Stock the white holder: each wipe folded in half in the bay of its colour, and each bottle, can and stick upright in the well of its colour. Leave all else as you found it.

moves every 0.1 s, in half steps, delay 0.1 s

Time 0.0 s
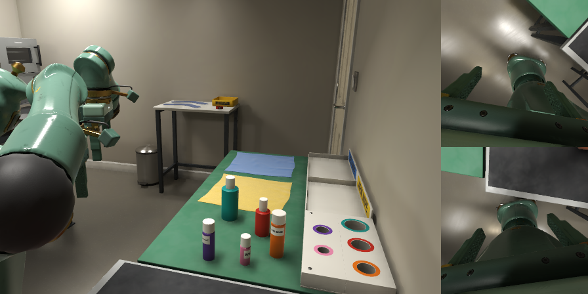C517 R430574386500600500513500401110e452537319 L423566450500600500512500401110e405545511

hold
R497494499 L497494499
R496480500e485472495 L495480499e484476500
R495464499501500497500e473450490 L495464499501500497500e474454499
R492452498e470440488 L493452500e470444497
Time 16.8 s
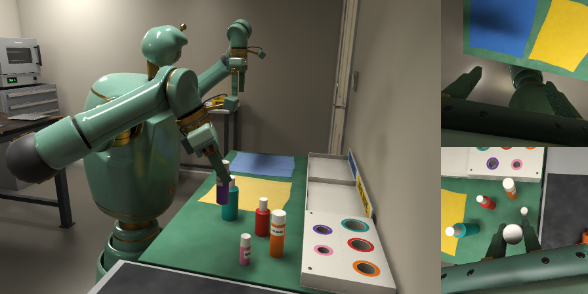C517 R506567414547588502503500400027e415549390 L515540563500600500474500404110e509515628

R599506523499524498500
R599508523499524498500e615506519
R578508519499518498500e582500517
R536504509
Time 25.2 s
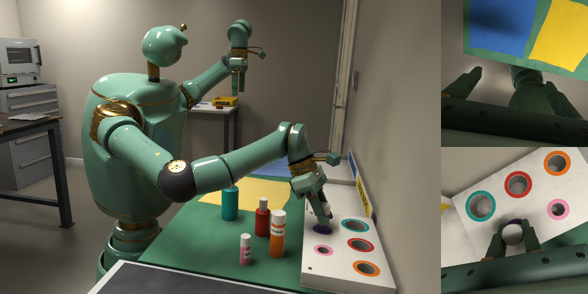C517 R565601428541588475449500414027e477570413 L515540563500600500474500404110e509515628

hold
hold
R498500501500500500515
hold
hold
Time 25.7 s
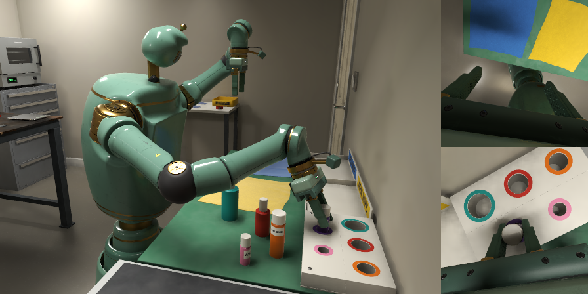C517 R565602428542588475449500414029e477571413 L515540563500600500474500404110e509515628

hold
hold
hold
hold
R496486500
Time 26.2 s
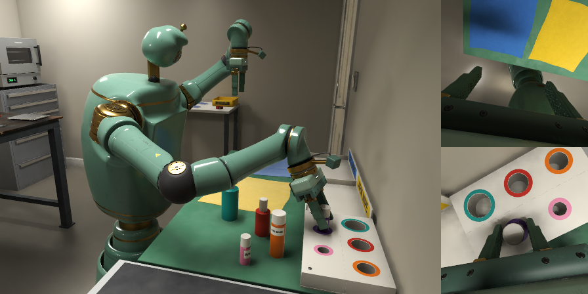C517 R565602428542588475449500414042e477571413 L515540563500600500474500404110e509515628

R490472503
R484452509
R478432510
R467424507501498502500
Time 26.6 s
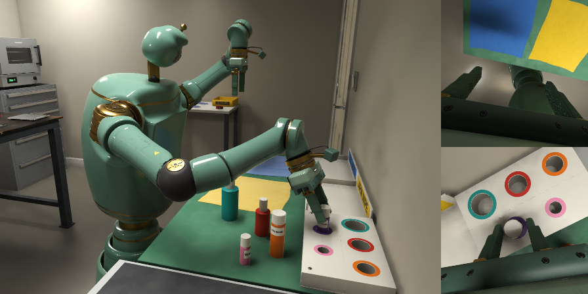C517 R563596429542588476450500414042e477568412 L515540563500600500474500404110e509515628

R455426503502496503503
R440444489502494503500
R427466473503492505500
R414484460504490507500
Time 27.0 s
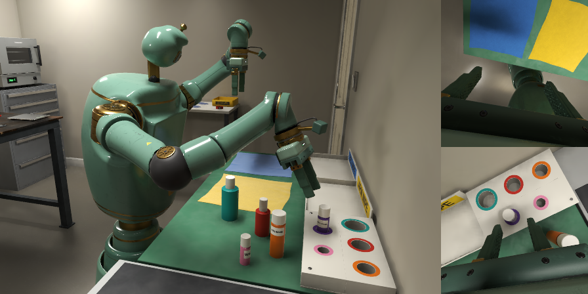C517 R554582429541588477452500412045e473560406 L515540563500600500474500404110e509515628

R406494453504488507500
R403500452502486508500
R402502451503486510503
R406504453505488509500e403498468
